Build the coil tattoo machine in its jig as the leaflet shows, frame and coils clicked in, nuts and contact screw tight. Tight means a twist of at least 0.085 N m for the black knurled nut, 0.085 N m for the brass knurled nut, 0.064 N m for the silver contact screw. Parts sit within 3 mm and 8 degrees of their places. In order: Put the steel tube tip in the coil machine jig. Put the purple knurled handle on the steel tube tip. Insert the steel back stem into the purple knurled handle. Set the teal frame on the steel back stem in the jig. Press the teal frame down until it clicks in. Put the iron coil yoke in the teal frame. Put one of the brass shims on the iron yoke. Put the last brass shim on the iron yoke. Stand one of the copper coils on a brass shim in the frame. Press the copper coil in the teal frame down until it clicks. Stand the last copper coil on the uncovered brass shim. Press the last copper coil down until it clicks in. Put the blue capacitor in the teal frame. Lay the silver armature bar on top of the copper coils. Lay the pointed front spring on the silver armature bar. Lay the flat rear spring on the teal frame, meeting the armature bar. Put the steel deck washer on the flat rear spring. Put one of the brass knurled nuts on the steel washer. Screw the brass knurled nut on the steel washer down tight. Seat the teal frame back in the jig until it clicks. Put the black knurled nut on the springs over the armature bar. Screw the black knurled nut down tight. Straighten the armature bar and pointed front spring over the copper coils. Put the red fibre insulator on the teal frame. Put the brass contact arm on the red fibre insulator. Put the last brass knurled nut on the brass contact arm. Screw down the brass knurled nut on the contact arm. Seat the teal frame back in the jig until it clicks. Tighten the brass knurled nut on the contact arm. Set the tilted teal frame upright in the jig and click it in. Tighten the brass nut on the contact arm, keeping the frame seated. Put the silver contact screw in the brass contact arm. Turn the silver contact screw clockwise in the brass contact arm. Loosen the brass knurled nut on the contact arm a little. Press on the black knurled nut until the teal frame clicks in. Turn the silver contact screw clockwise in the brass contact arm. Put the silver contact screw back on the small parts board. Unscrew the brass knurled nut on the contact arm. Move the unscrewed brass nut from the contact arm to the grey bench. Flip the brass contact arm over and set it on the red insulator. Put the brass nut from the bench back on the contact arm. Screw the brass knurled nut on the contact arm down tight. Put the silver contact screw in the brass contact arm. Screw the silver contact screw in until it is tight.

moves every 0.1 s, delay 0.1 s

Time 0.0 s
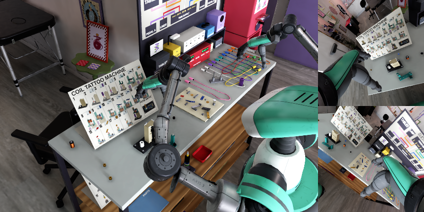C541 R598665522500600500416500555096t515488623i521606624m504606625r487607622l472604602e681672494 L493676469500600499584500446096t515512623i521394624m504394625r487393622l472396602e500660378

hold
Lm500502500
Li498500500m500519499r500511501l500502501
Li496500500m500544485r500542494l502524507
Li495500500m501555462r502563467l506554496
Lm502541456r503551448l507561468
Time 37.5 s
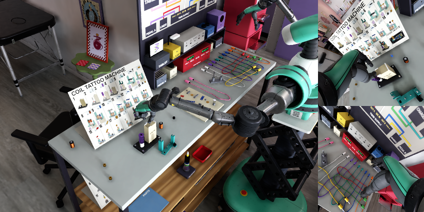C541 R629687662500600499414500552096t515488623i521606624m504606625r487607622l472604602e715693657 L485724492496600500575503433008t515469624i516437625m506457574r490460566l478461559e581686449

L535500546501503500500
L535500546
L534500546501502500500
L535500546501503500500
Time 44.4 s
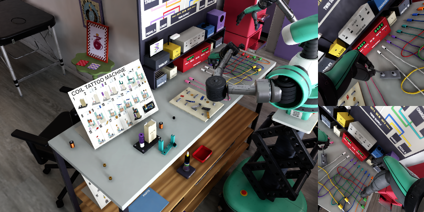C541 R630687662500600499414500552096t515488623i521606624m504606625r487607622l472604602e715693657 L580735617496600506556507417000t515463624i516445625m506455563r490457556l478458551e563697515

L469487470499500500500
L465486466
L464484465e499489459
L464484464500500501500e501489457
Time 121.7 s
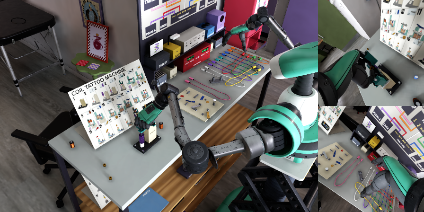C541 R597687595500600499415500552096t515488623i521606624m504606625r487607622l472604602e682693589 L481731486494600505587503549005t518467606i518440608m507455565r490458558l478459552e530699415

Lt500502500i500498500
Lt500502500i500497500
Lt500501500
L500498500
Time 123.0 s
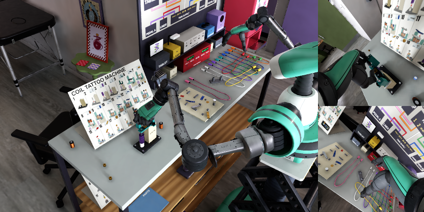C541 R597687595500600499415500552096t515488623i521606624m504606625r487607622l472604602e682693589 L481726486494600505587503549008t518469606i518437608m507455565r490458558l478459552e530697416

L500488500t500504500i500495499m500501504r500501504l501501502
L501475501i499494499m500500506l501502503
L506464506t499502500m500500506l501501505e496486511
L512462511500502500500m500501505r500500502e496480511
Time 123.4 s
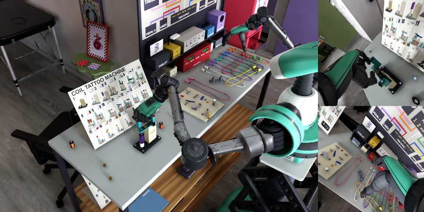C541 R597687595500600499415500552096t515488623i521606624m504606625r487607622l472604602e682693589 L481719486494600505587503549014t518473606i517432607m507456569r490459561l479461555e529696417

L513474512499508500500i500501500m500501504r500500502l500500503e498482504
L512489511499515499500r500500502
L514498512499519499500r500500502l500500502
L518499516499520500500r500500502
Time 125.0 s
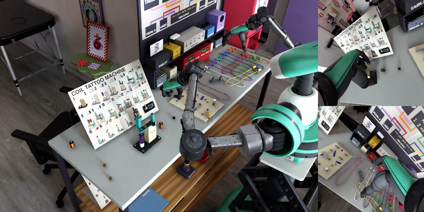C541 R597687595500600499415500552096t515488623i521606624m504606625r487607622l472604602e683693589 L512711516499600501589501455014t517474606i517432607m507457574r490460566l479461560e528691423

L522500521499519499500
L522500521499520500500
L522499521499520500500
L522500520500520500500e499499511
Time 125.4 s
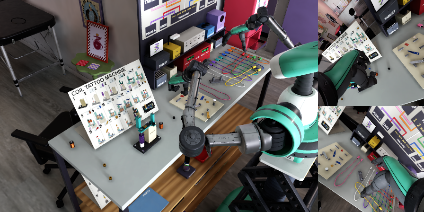C541 R597687595500600499415500552096t515488623i521606624m504606625r487607622l472604602e683693589 L522711524500600499574500433014t517474606i517432607m507457574r490460566l479461560e528692428

L522500520500520500500
L522499520500519500500
L522499521501519499500
L522499521501520499500
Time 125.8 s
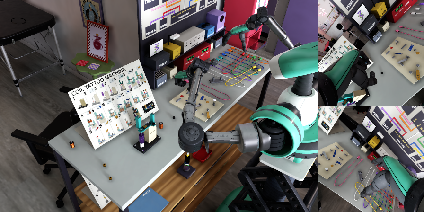C541 R597687595500600499415500552096t515488623i521606624m504606625r487607622l472604602e682694589 L532711534500600499550499413014t517474606i517432607m507457574r490460566l479461560e527692435

L522500521500520500500
L522499521500520500500
L522500521501519500500
L522499521501519500500
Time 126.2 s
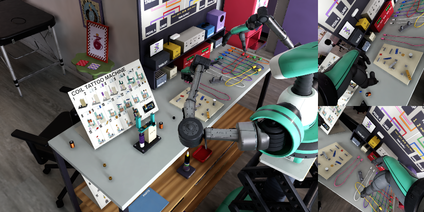C541 R597687595500600499415500552096t515488623i521606624m504606625r487607622l472604602e682694589 L539711541500600499527499404014t517474606i517432607m507457574r490460566l479461560e528693441

L522499520501519500500
L522499520500520500500e504499520
L522500521500520500500e505499521
L522500521501520500500e506499523
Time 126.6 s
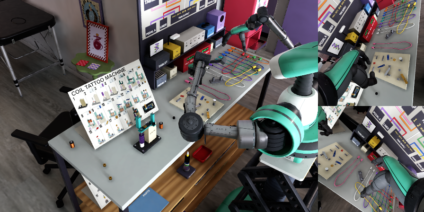C541 R597687595500600499415500552096t515488623i521606624m504606625r487607622l472604602e682694589 L548711549500600499500499400014t517474606i517432607m507457574r490460566l479461560e529694449

L523500521501519499500
L522500520500519500500
L521500519500520500500
L519502518500520500500
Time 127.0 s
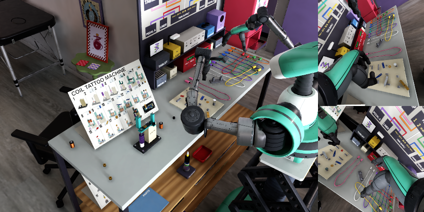C541 R597687595500600499415500552096t515488623i521606624m504606625r487607622l472604602e682693589 L558711559500600499469499405014t517474606i517432607m507457574r490460566l479461560e533694461

L517506517501519499500
L516512515501516500500
L512529511501510500500
L509544508500504500500
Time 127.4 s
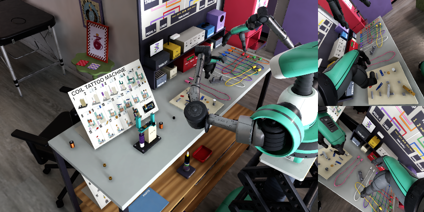C541 R597687595500600499415500552096t515488623i521606624m504606625r487607622l472604602e682693589 L564716565500600500449500414014t517474606i517432607m507457574r490460566l479461560e537696469

L504556504
L502556502e501524492
L500556500
L499552499
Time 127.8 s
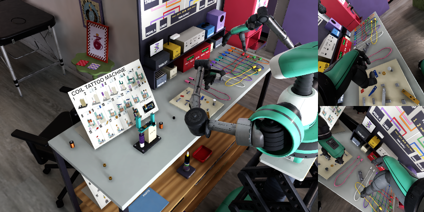C541 R597687595500600499415500552096t515488623i521606624m504606625r487607622l472604602e682693589 L566736566500600499449499414014t517474606i517432607m507457574r490460566l479461560e538704467

L500545499
L500535500
L500519500
L500507500
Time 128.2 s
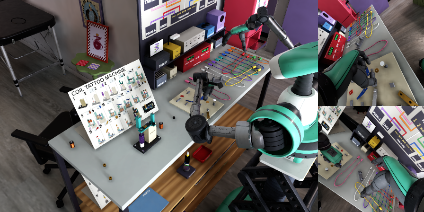C541 R597687595500600499415500552096t515488623i521606624m504606625r487607622l472604602e682694589 L566753566500600499449499414014t517474606i517432607m507457574r490460566l479461560e539712465

hold
hold
hold
L500508499
L501516499
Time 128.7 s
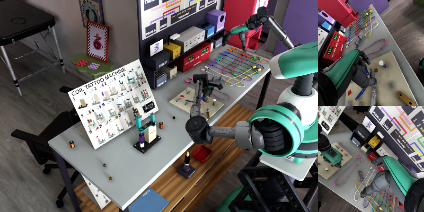C541 R597687595500600499415500552096t515488623i521606624m504606625r487607622l472604602e682694589 L566754566500600499449500414014t517474606i517432607m507457574r490460566l479461560e540713465

L501519499500500501500
L500515500
L500509500
hold
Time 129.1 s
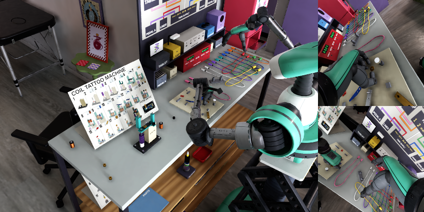C541 R597687595500600499415500552096t515488623i521606624m504606625r487607622l472604602e682694589 L566761566499600499449499414014t517474606i517432607m507457574r490460566l479461560e540716464

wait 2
L500500500
L500501500
hold
L500502499i500501501
Lt500498500i500501500
Lt500496499i500503499m500500497r500499498l500500498
Lr500500497l501500497
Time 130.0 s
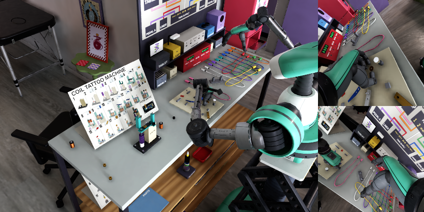C541 R597687595500600499415500552096t515488623i521606624m504606625r487607622l472604602e682694589 L566761566499600500449499414013t517473606i517433607m507457574r490460566l479461560e541717464

L500501500m500500497r500500497
Lt500498500i500502500m500500497r500500497l501499497
Lm500500497r500500497
Lt501498500m500500497r500500497l500500498
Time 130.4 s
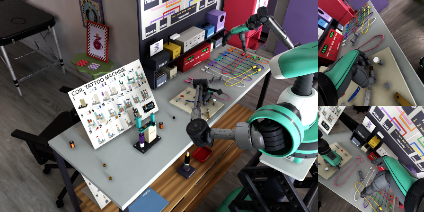C541 R597687595500600499415500552096t515488623i521606624m504606625r487607622l472604602e682694589 L566761566499600500449499414008t517469605i518436606m507456570r490460562l479460556e541717464

Lt501498500i500502501m500500497r500500497l500500498
Lm500500497r500499498
Lt500498500i500502500l500499498
Lt500498500i500502500m500499498r499499499
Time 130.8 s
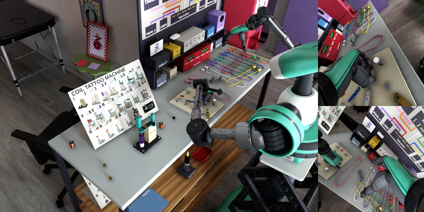C541 R597687595500600499415500552096t515488623i521606624m504606625r487607622l472604602e682694589 L566761566499600500449499414005t518467605i518438606m507456566r491459559l479460553e541717464

Li500502500r499499499l500499499
Lt500498499i500502500
L500498499r500499499
L500494499t500498499i500503500
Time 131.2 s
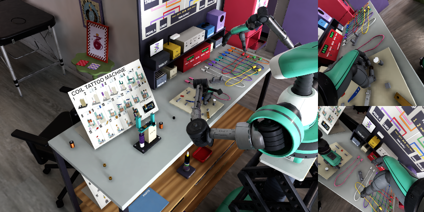C541 R597687595500600499415500552096t515488623i521606624m504606625r487607622l472604602e682694589 L566761566499600500449499414004t518466605i518438606m507455564r490458558l478459552e541717464

L500491500
L500488500
L500484500t500498500i500502499m500500501r500500501l500500501
L500483500m500500502r500500502
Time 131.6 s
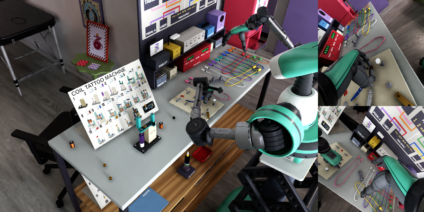C541 R597687595500600499415500552096t515488623i521606624m504606625r487607622l472604602e682694589 L566758565499600500449499414004t518466605i518439607m507455564r490458557l478459552e540716464

Lm500501503l501501502
L500497500
Lr500501501
hold
hold
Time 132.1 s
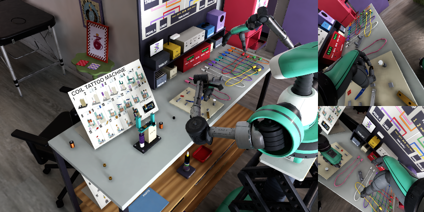C541 R597687595500600499415500552096t515488623i521606624m504606625r487607622l472604602e682694589 L566754566499600500449499414004t518466606i518439607m507456567r490459560l479460554e540714464

L496493496500499500500
L491484491499498500500
L484474486499496501500
L480467482499495501500
L477461479499494501500
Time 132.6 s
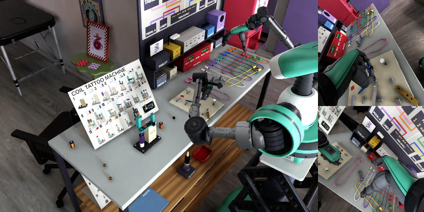C541 R597687595500600499415500552096t515488623i521606624m504606625r487607622l472604602e682694589 L562749563499600499451498413004t518466606i518439607m507456567r490459560l479460554e538712462

L476458477499494501500e487480480
L475458476499494501500e488479480
L475458477499494501500t500497499i500503499e489478481
L474459476499494501500m500500499r500499499e491481483
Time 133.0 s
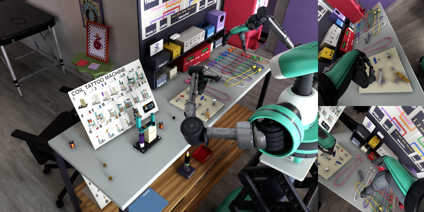C541 R597687595500600499415500552096t515488623i521606624m504606625r487607622l472604602e682693589 L553733554497600498459497409004t518466606i518439607m507456567r490459560l479460554e532705454

L473460475499494501500t501496498l500499499
L470468472498493501500i501504498m500499498r500499498
L466477469498492502500l500499499
L463487466498491502500i501503498l500500499
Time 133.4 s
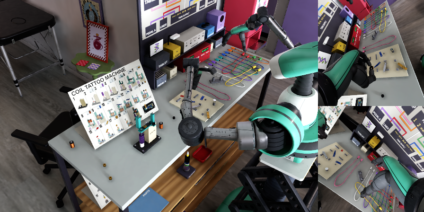C541 R597687595500600499415500552096t515488623i521606624m504606625r487607622l472604602e682693589 L540716542496600496469495405004t518466606i518439608m507456566r490458559l479459553e528697443

L461494464498490502500t500498499i500502499
L460500463498490501500m500500501r500500501l500500501
L460501463498490502500m500501502e500495466
L460501463498490502500r500501502l501501502
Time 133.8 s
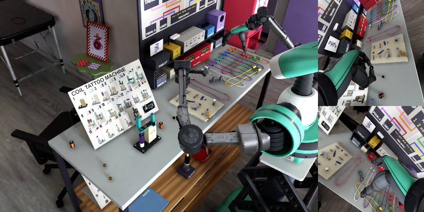C541 R597687595500600499415500552096t515488623i521606624m504606625r487607622l472604602e682693589 L526714530494600494480493402004t518466606i518439607m507455565r490458558l478459553e528696433

L461500464498490502500
L461500464498490502500
L461500464498491502500
L460500463499491502500
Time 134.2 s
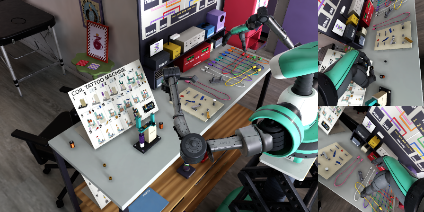C541 R597687595500600499415500552096t515488623i521606624m504606625r487607622l472604602e682693589 L510714515493599491494490401003t518466606i518439607m507456567r490459560l479460555e529695421

L460500463499490502500
L462500464498489502500
L464501467498489502500
L471511473498492502500e505497485
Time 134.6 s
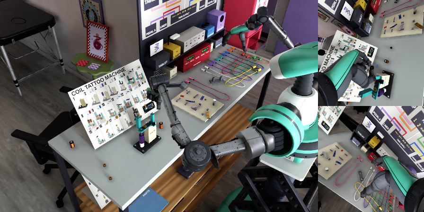C541 R597687595500600499415500552096t515488623i521606624m504606625r487607622l472604602e682693589 L494714500492599488508489401003t518466606i518439607m507456567r490459560l479460555e531694412

L478524480499495501500
L488532488
L495532494
L499522499
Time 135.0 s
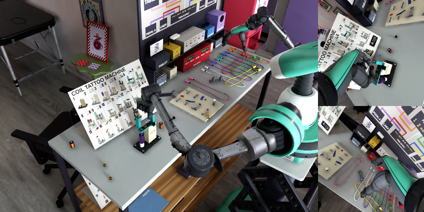C541 R597687595500600499415500552096t515488623i521606624m504606625r487607622l472604602e683693589 L484724491492599486517487402003t518466606i518439607m507456567r490459560l479460555e533695406

hold
hold
hold
hold
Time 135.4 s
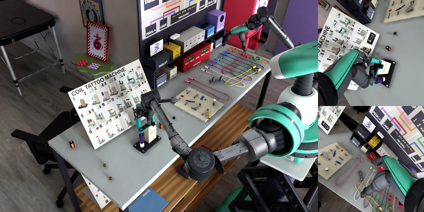C541 R597687595500600499415500552096t515488623i521606624m504606625r487607622l472604602e683693589 L484728491491599486517487402003t518466606i518439607m507456567r490459560l479460555e533695405

hold
L500500500501500499500
L499499499502500499500
L499499499502500498500
L499500499
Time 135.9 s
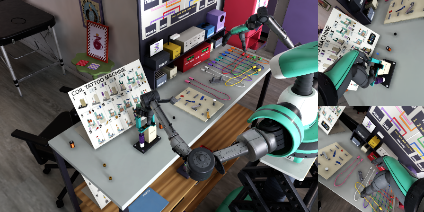C541 R597687595500600499415500552096t515488623i521606624m504606625r487607622l472604602e683693589 L484728491492599487516489402003t518466606i518439607m507456567r490459560l479460555e533695405

L499502500501500499500
L500503500
L500502500
hold
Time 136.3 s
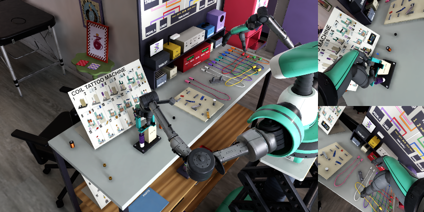C541 R597687595500600499415500552096t515488623i521606624m504606625r487607622l472604602e683693589 L484729491494599488516490402003t518466606i518439607m507456567r490459560l479460555e533696405

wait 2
L500501500
L500503500
L500505500
L500505500
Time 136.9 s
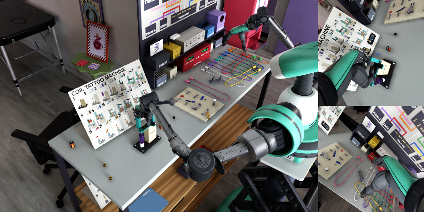C541 R597687595500600499415500552096t515488623i521606624m504606625r487607622l472604602e683693589 L484729491493599488516490402003t518466606i518439607m507456567r490459560l479460555e533696405

L500505499500500499500
hold
Li501502499
hold
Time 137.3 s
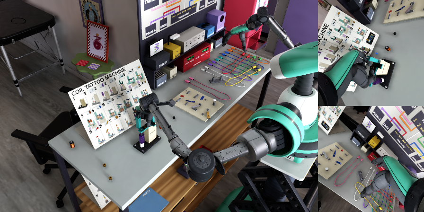C541 R597687595500600499415500552096t515488623i521606624m504606625r487607622l472604602e683693589 L484731491494599488516489402003t518466606i518440607m507456567r490459560l479460555e534696405

hold
Li500502499
Lt500499500i500501500
Lt500501500i500499500
